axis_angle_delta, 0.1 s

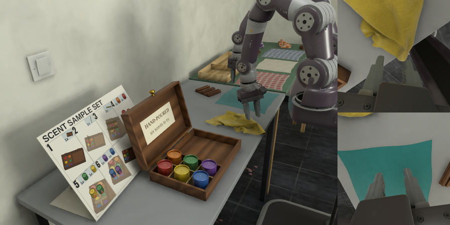R 435 -165 134, 0 1 -100, 100 0 0, 36. L 284 74 86, -18 -2 -98, -74 -66 15, 35. Base. Camera 16 1147 650, 48 -75 -45, -85 -52 -6

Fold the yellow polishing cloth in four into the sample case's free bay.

right position: 0.0 0.0 0.0
left position: 1.7 1.3 1.6; rotation: 0.11 -0.11 0.99 9.1
base: 0.0 0.0 0.0
